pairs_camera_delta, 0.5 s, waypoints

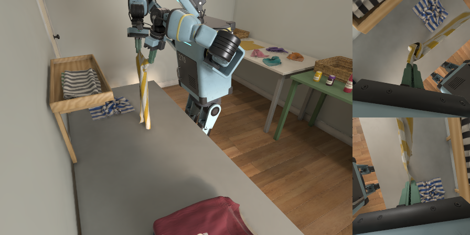R -218 -383 1208, -3 96 28, -89 10 -44, 2. L -122 -280 1028, -28 72 64, 48 -48 74, 2. Base. Camera 1611, 0 -83 -56

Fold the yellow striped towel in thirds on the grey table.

R: position x=+0 y=-26 z=-16 rotation rx=+6.8 ry=-2.9 rz=+5.3 grip=-2 | L: position x=+1 y=+18 z=+18 rotation rx=+4.2 ry=+7.4 rz=+11.8 grip=-2 | base forward=+0 left=+0 turn_left=+0.0
